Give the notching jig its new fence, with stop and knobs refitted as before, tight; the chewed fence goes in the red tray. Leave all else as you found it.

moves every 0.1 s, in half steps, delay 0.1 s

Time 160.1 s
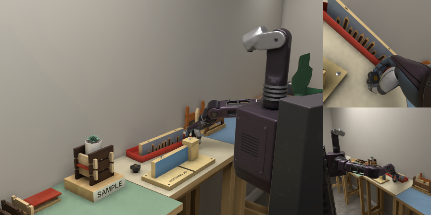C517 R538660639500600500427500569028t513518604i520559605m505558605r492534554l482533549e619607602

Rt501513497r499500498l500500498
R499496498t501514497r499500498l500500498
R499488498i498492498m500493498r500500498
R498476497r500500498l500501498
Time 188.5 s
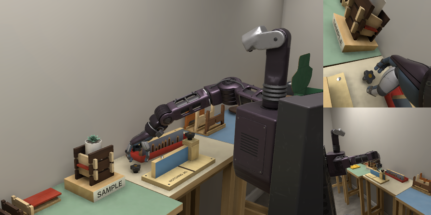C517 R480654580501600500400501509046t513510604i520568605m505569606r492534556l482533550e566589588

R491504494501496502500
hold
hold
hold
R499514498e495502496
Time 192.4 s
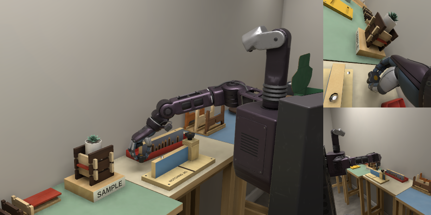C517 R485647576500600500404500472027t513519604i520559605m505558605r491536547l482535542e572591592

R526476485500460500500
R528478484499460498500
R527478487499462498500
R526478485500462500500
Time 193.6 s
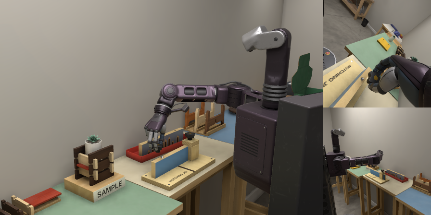C517 R500634570499600500451500413027t513519604i520559605m505558605r491536547l482535542e575594594

R518502488499474498500e495486496
R510516493499484498500e498494497
R504520495499492498500e498496497
R501512497
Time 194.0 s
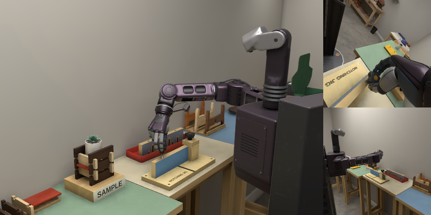C517 R503636568500600500466500406027t513519604i520559605m505558605r491536547l482535542e574591593

R501504497
hold
hold
hold
R501504497
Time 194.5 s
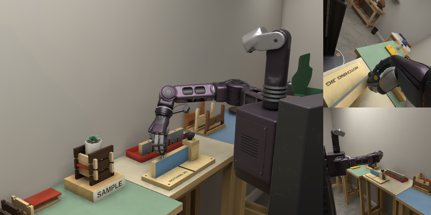C517 R503637568500600499466499406027t513519604i520559605m505558605r491536547l482535542e574591593

R501508497
R502510499
R502510499503506501500
R501508497503542501500
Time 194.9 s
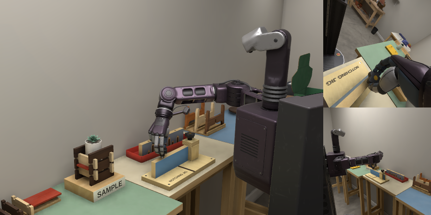C517 R503639568500600500465500406027t513519604i520559606m505558605r491536547l482535542e574592594

R499504498502582499500e554466524
R500502500500604500500
R499502498498606501500e542406501
R499500498498590501500e517388479
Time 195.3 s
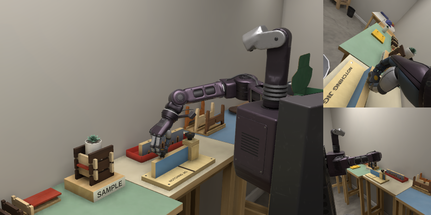C517 R503639568500600500417501444027t512519604i520559605m505558605r491536547l482535542e584581597

R499500498498570501500
R499502498500558500500
R499502498500554500500
R501502497501554497500e467426440
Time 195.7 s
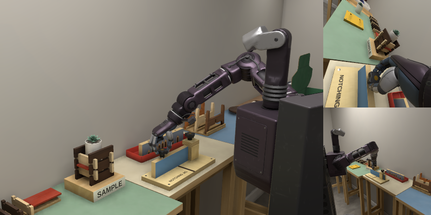C517 R503639568499600500401499484027t512519604i520559605m505558605r491536547l482535542e580560587

R501502497501556497500e487478480
R500502500500556500500e501524516
R500500500499558503500t505515497m500492498e503544529
R500500500501544502500t502507499i499496499m500496499e502538525
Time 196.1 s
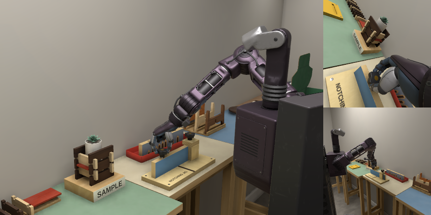C517 R503639568500600500402500521027t511519604i520559606m505559606r491536547l482535542e579560586

R500498500500522500500t499500500i500501500m500501500e502530518
R499498498t499498500i500502500m500503500
R496498501t499496500i500504500m500504500e502518511
R493500500t500494500i499507500m500507500r500500501l500500501e498516508
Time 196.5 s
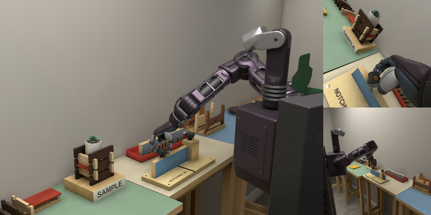C517 R503639568500600500405500530033t511516604i520561606m505562606r491536547l482535542e579564589

R491500501t501494500r500498505l500498504
R489500495500496500500t502496500i500503500m500503500r500499504l500499503
R486500486500490500500t501499500r500499506l501499505
R480500477500486500500t502501500i500499500
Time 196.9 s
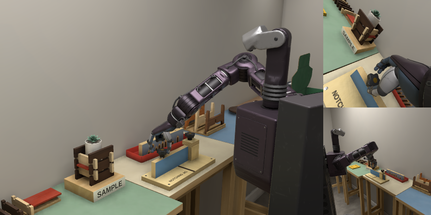C517 R501639568500600500404500528044t511510604i520567606m505567606r491535551l481534546e579565589

R473498475500484500500r500499504l500500502
R463498484500482500500t504504500r500500502l500500501
R455500497500482500500t503506500r500500501l500500501
R459500518501484502500t502507500l501499502
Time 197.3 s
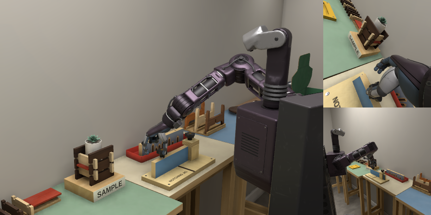C517 R495639565500600500401500516047t515507605i520566606m505567606r491534555l482533549e574567587

R474500537501484502500t499508500l500500501
R501500545500484500500t497507500l500500501
R525500541500484500500e533504521
R542502520500484500500t495501500e544506526
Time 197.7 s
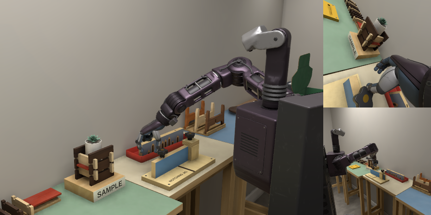C517 R492639571500600500400500506037t517517605i520566606m505567606r491534555l482533550e574569588

R551502497500484500500t495496500e548514528
R546502472500482500500t497492500e536514522
R531502453500482500500t500490500m500499499
R505500443500482500500t505490501
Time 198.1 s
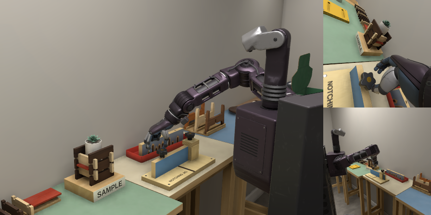C517 R501639570499600500400499493039t506514604i520566606m505566606r491534555l482533550e583571593

R479500444500484500500t507495501
R460500462500484500500t508499501
R452502486500484500500t507505500
R458502513500484500500t504508500
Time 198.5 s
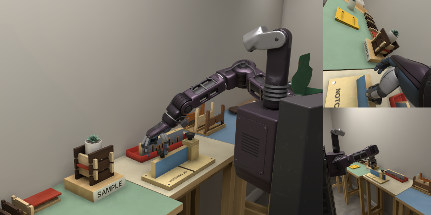C517 R496639562500600500401500483050t514503604i520566606m505566605r491534555l482533550e578572591

R473500535500484500500t500509500
R496500544500484500500t496508500
R520502544500482500500t494504500
R541502528500482500500t492499500
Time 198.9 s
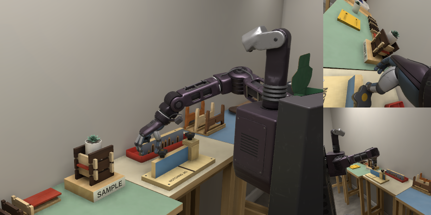C517 R492639568500600500404499473035t519518604i520566606m505566605r491534555l482533550e576578592

R555504507502482499500t493494501e543506522
R550504478502484499500t497490501e532492512
R538502456499484498500t501488501e515490504
R513500443499484498500t505491501
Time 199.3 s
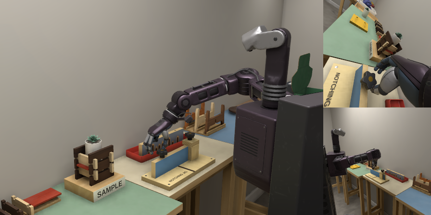C517 R501639568500600500408500460041t506512604i520566606m505566605r491534555l482533550e584580596

R487500444500482500500t507496501
R466500460500482500500t507501501
R454500482500484500500t506506500
R456500510500484500500t502509500
